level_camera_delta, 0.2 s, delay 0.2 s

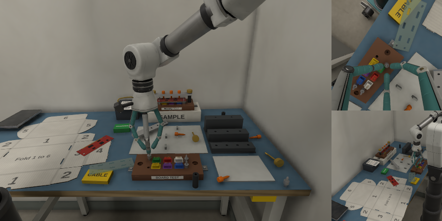R -71 365 518, 0 100 0, -9 0 100, 20, tips 0 -16 199, 14 8 199, -14 8 200. Base. Camera 435, -2 41 91, 100 4 0

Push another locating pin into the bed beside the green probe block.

R500515500500500500501t500500500i500500500m499500500 B500500500
